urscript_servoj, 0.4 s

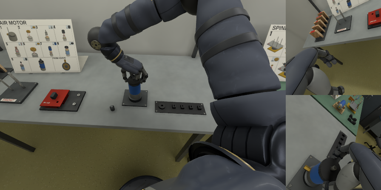R joints 121 21 -134 91 117 -98 172, 497 -224 138, 0 0 -100, -53 -85 0, 53, tips 15 12 124, 24 80 126, 6 79 125, -10 42 56, -22 41 51. L joints 76 97 -59 120 85 -70 26, 435 431 222, 0 -1 -100, -100 0 0, 56, tips 15 -11 124, 24 -82 126, 7 -82 125, -10 -41 66, -21 -39 59. Torso joints 672. Base. Head -31 50. Camera 116 -40 529, 55 -33 -76, -52 -86 0
servoj([2.1089, 0.3654, -2.3445, 1.5818, 2.0492, -1.7146, 3.0088]) # right
rq_move(115) # right
set_thumb([0.015, 0.012, 0.124]) # right
set_index([0.024, 0.080, 0.126]) # right
set_middle([0.006, 0.079, 0.125]) # right
set_ring([-0.010, 0.042, 0.056]) # right
set_little([-0.022, 0.041, 0.051]) # right
servoj([1.3241, 1.6933, -1.0227, 2.0941, 1.4854, -1.2275, 0.4520]) # left
rq_move(107) # left
set_thumb([0.015, -0.011, 0.124]) # left
set_index([0.024, -0.082, 0.126]) # left
set_middle([0.007, -0.082, 0.125]) # left
set_ring([-0.010, -0.041, 0.066]) # left
set_little([-0.021, -0.039, 0.059]) # left
set_torso([0.672])
set_base([0.000, 0.000, 0.0000])
set_head([-0.5448, 0.8704])

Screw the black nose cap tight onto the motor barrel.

servoj([2.1216, 0.3714, -2.3377, 1.6326, 1.9852, -1.6978, 2.9422]) # right
rq_move(102) # right
set_thumb([0.014, 0.009, 0.125]) # right
set_index([0.024, 0.083, 0.126]) # right
set_middle([0.006, 0.082, 0.126]) # right
set_ring([-0.010, 0.043, 0.056]) # right
servoj([1.3239, 1.6939, -1.0231, 2.0939, 1.4857, -1.2265, 0.4515]) # left
